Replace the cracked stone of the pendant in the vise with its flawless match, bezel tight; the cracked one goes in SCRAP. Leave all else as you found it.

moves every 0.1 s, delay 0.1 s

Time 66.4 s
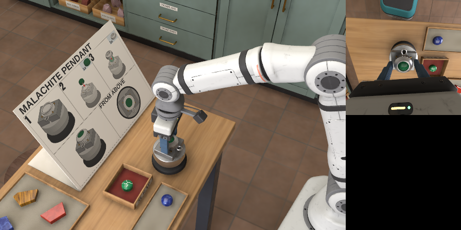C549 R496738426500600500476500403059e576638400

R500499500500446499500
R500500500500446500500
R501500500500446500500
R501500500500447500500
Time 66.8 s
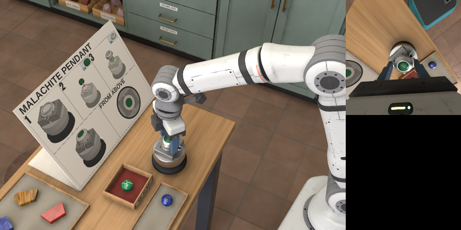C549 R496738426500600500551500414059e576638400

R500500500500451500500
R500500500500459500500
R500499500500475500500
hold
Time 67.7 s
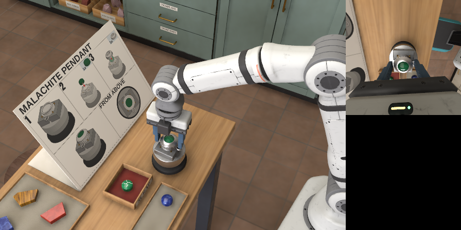C549 R496738426500600500594500465057e576638400

R500500500500500500460
R500500500500503500490
R500500500500516500490
R500500500500532500490
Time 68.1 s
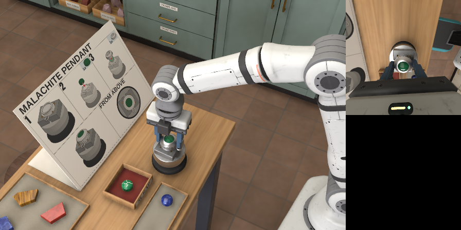C549 R496738426500600500593500464050e576638400

R500500500500544500500
R500500500500551500500
R500500500500554500500
R500500500500554500500
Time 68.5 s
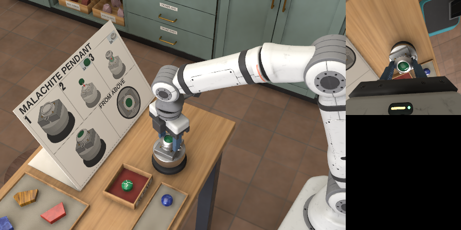C549 R496738426500600500559500419050e576638400

R500500500500554500500
R500500500500554500500
R500500500500554500500
R500500500500554500500
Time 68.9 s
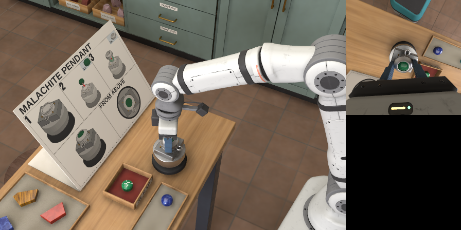C549 R496738426500600500486500401050e576638400

R500500500500554500500
R500500500500555501500
R500500500500555501500
R500500500500554500500
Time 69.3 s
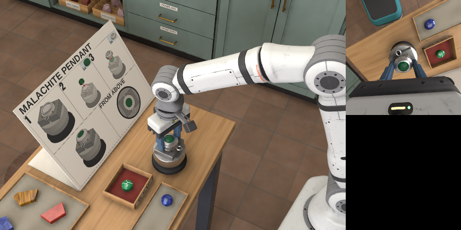C549 R496738426500600500420500439050e576638400

R500500500500554500500
R500500500500554501500
R500500500500554501500
R500500500500554501500
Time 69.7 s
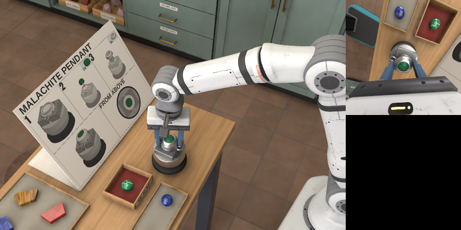C549 R496738426500600500400500503050e576638400

R500500500500554501500
R500500500500555501500
R500500500500555501500
R500500500500553501500
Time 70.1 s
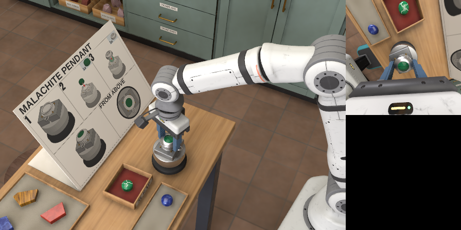C549 R496738426500600500430500572050e576639400

R500500500500548500500
R500500500500541500500
R500500500501525500500
R500500500500510500500
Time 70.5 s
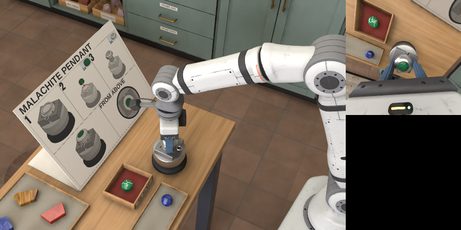C549 R496738426500600500502500600050e576638400

hold
hold
R500500500500500500510
hold
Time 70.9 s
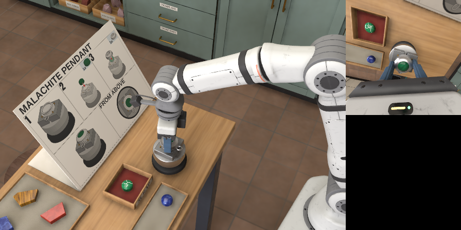C549 R496738426500600500511500599050e576638400

hold
hold
R500500500500497500500
R500500500500484500500
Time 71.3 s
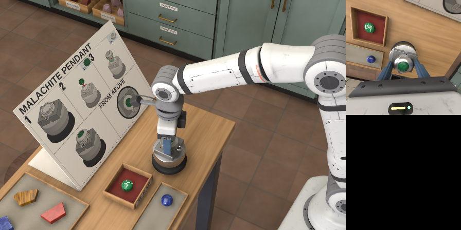C549 R496738426500600500511500599060e576638400

R500500500500468500500
R501500500500456500500
R501500500500449500500
R500499500500446500500
